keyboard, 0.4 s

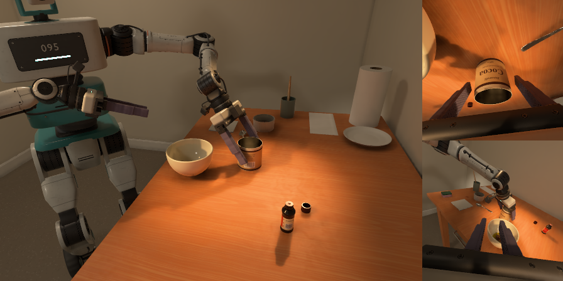R -223 302 771, 88 38 28, 35 -12 -93, 34. L 108 457 761, 49 82 -30, 52 0 85, 112. Camera 508, -2 47 88, 100 5 0

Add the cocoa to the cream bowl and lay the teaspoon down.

L> f2 x3
